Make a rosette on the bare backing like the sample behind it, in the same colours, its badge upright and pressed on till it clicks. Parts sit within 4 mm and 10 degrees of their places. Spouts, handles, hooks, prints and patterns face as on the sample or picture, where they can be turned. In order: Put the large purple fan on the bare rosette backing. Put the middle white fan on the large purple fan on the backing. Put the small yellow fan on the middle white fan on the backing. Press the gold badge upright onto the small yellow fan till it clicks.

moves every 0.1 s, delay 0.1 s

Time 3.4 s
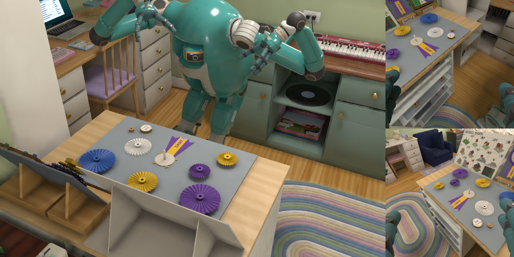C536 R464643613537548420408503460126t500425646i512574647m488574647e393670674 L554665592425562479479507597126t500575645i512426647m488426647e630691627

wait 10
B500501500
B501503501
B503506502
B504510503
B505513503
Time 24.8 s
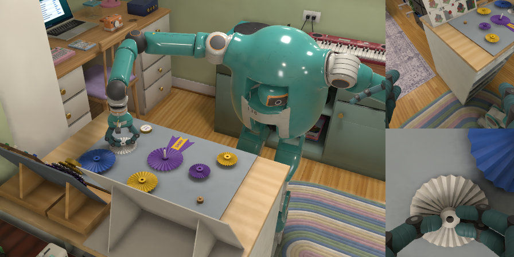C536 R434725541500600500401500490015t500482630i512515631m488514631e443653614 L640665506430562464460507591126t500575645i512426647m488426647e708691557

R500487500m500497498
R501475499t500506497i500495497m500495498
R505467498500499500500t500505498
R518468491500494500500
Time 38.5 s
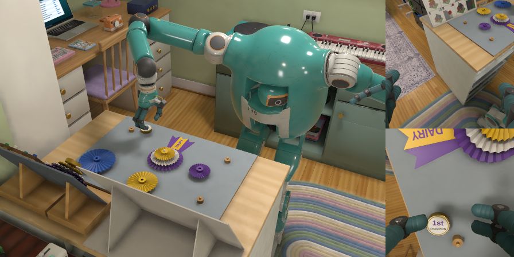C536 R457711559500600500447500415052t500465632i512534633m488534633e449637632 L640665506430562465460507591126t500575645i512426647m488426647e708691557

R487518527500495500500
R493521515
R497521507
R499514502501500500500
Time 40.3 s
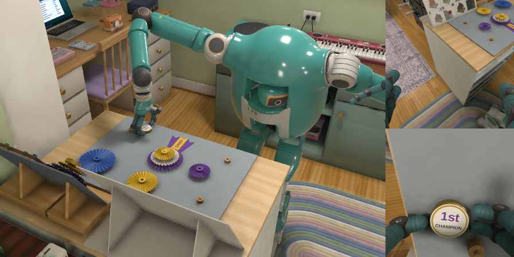C536 R453726566500600500451500413052t500465632i512534633m488534633e449637635 L640665506430562465460507591126t500575645i512426647m488426647e708691557

Rt500505497i500496497m500496497
Rt500513497i500488497m500488497
Rt500512498
Rt500501500i500497499m500497499
Rt500505498i500494497m500493497
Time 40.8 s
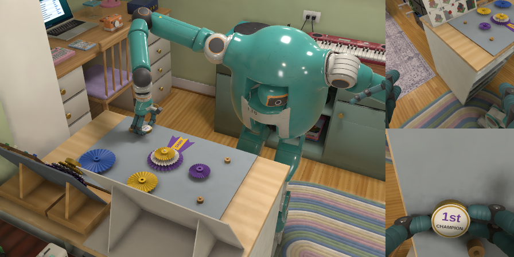C536 R453726566500600500451500413040t500471631i512528632m488528632e449637635 L640665506430562465460507591126t500575645i512426647m488426647e708691557

Rt500515493i500487493m500486493
Rt500523489i500481491m500481491
Rt500522489
Rt500523487i500479491m500479491
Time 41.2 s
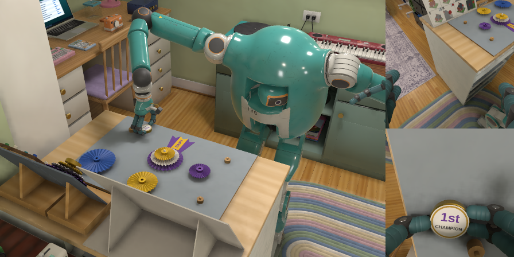C536 R453726566500600500451500413039t500471630i512527630m488527630e449637635 L640665506430562465460507591126t500575645i512426647m488426647e708691557

hold
hold
Ri500479491
hold
hold
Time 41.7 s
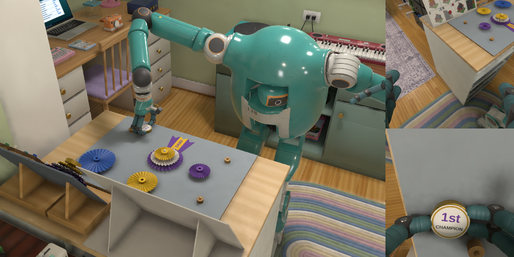C536 R453726566500600500451500413039t500471630i512527630m488527631e449637635 L640665506430562464460507591126t500575645i512426647m488426647e708691557

R500494500500501500500
R500487500500503500500
R501476499500508500500
R502469496500515500500
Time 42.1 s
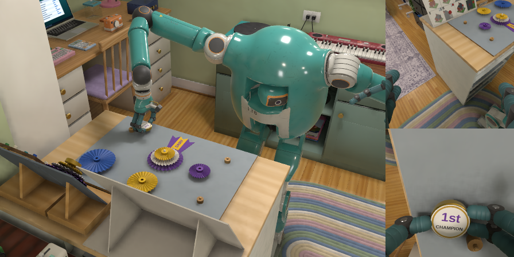C536 R454721566500600500446500416039t500471630i512527631m488527631e451635636 L640665506430563465460507591126t500575645i512426647m488426647e708691557

R506469486500524500500
R511475475500530500500
R517486463500532500500
R521496455500532500500e483530456
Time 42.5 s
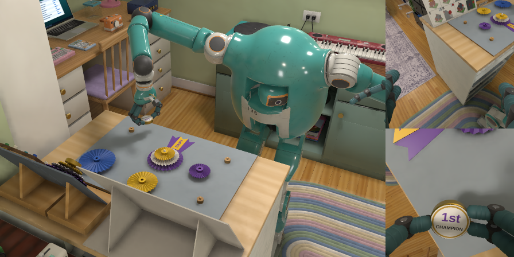C536 R457710559500600500421500439039t500471630i512527631m488527631e449636633 L640665506430562464460507591126t500575645i512426647m488426647e708691557

R522500451499533500500e487529448
R523500451499533500500e492526447
R523501452500533499500e497525445
R521500454500532500500
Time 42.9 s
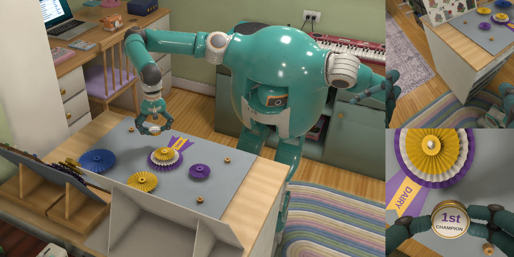C536 R466710538500600500402500482039t500471630i512527631m488527631e443649612 L640665506431563465460507591126t500575645i512426647m488426647e708691557

R519500460500531500500
R515502468499528500500
R510506478499521500500
R506509487500514500500
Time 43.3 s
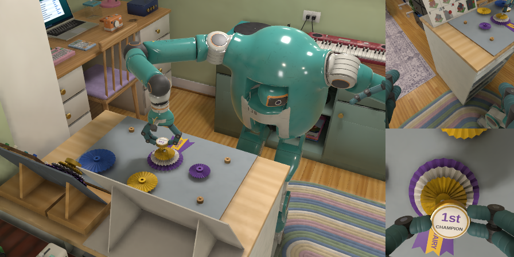C536 R474711521500600500404500527039t500471630i512527631m488527631e445657591 L640665506431563465460507591126t500575645i512426647m488426647e708691556

R503507494500507500500
hold
hold
hold
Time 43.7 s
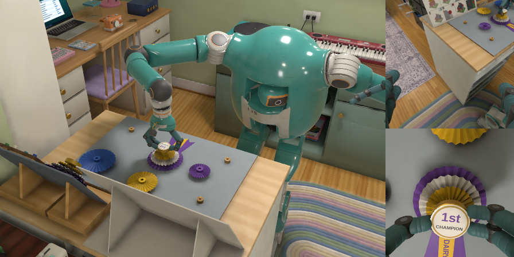C536 R475713520500600500406500533039t500471630i512527631m488527631e446658589 L640665506430563464460507591126t500575645i512426647m488426647e708691556

R500501500
R500503500500498500500t500523486i500478490m500478490
R500505500
R500505500
R500505500
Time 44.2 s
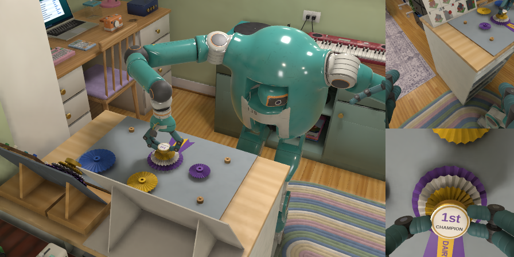C536 R475714520500600500405500532039t500471629i512527631m488527631e446659589 L640665506430562465460507591126t500575645i512426647m488426647e708691556

R500505500
R500506500
R500506499
R500506500
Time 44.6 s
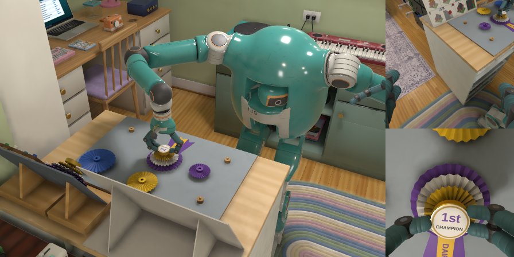C536 R475716520500600500405500532039t500471629i512527630m488527631e446660589 L640665506430562464460507591126t500575645i512426647m488426647e708691557

R500509500
R500510500
R500511500
R500511500t500523489
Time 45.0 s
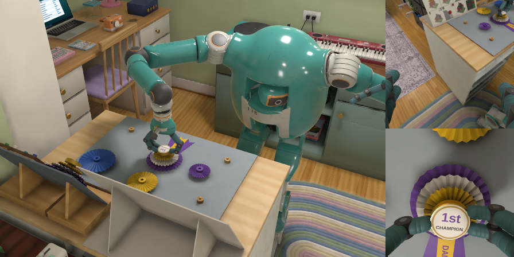C536 R475716519500600500405500532039t500471628i512527630m488527630e446660589 L640665506430562464460507591126t500575645i512426647m488426647e708691557

R500512500
R501513500
R501515500
R500516501
R500517501
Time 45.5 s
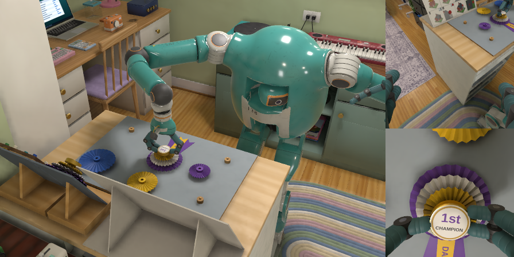C536 R474717519500600499405500532040t500471628i512527630m488527630e446660589 L640665507430562464460507591126t500575645i512426647m488426647e708691557

R500518501
R499501499500500500500
R500501499501500500500
R500502499
L500500500
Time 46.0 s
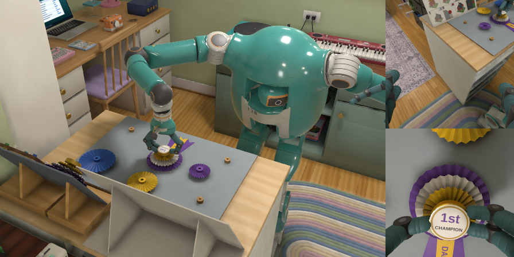C536 R474716519499600499405499532039t500470628i512527630m488527630e446660589 L640665506430563465460507591126t500575645i512426647m488426647e708691556

hold
hold
R501501500501500499500
R502499500
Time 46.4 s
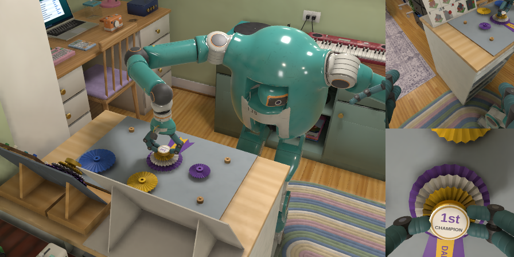C536 R474716519499600500405499532039t500470629i512527630m488527630e446660589 L640665506430562464460507591126t500575645i512426647m488426647e708691557

hold
hold
hold
R499500499
Rt500519491i500483493m500483493
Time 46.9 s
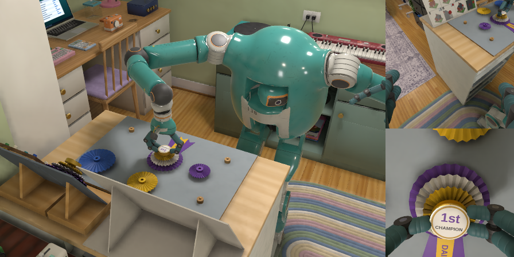C536 R475716519500600501405500532039t500471629i512527630m488527630e446660588 L640665506430562464460507591126t500575645i512426647m488426647e708691557

Rt500507498i500494498m500494498
Rt500499500i500501500m500501500
Rt500498500i500502500m500502500
Rt500497500i500504500m500503500
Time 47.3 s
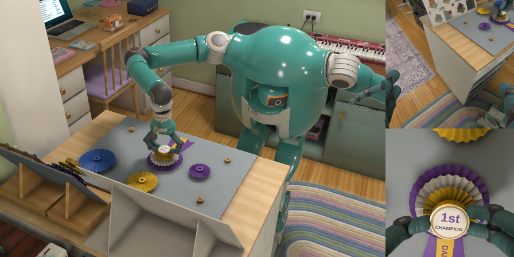C536 R475716519500600500405500532042t500469629i512528631m488528631e446660588 L640665506430562464460507591126t500575645i512426647m488426647e708691557

Rt500496501i500504501m500504501
Rt500495503i500505503m500506503
Rt500497503m500504503
R500500500t500499502
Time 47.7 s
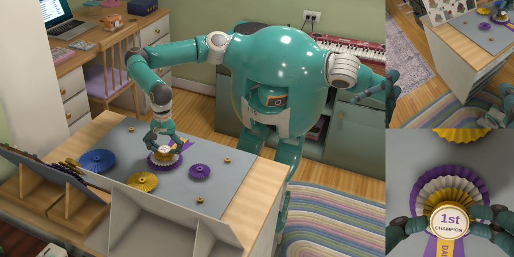C536 R474716519500600500405500532049t500465630i512532632m488532632e446660588 L640665506430562464460507591126t500575645i512426647m488426647e708691557

R500493500
R501484500t500501500
R505473502499500500500
R512465505497500501500
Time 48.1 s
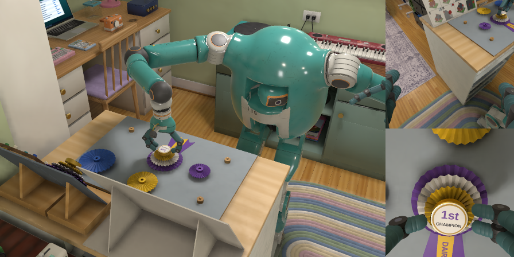C536 R474713519500600500405500532053t500464632i512534634m488534634e446659588 L640665506430562464460507591126t500575645i512426647m488426647e708691557

R522466510493500502500
R531471513488500504500
R535475515487500504500
R534478514489500503500
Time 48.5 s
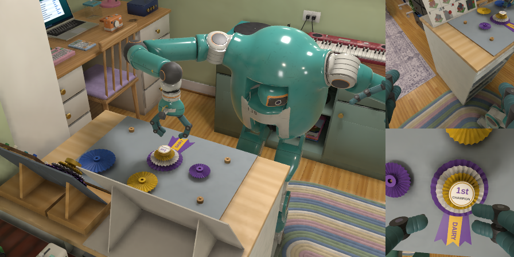C536 R483699523496599490405500532052t500465632i512534634m488534634e445653591 L640665506430562465460507591126t500575645i512426647m488426647e708691557

R526484511492500502500
R518489507494500502500
R509494503
R503498501
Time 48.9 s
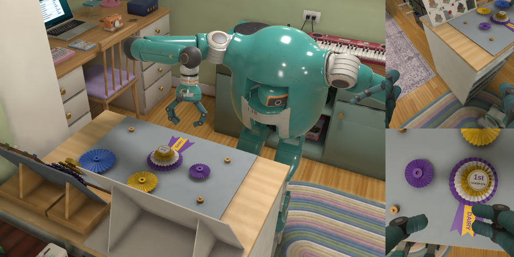C536 R494692527492597476405500532052t500465632i512534634m488534634e446649592 L640665506430562465460507591126t500575645i512426647m488426647e708691557

hold
hold
hold
hold
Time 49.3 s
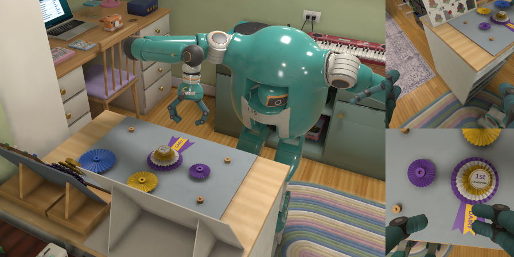C536 R495691527492597476405500532052t500465632i512534634m488534634e446649591 L640665506430562464460507591126t500575645i512426647m488426647e708691557

hold
hold
hold
hold
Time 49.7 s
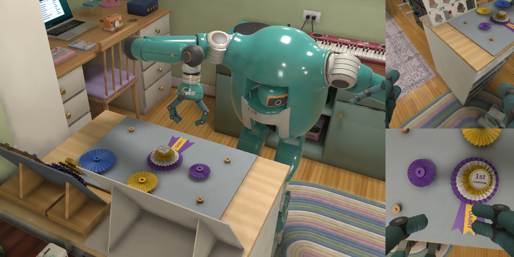C536 R495691527492597476405500532052t500465632i512534634m488534634e446649591 L640665506430562464460507591126t500575645i512426647m488426647e708691557

done
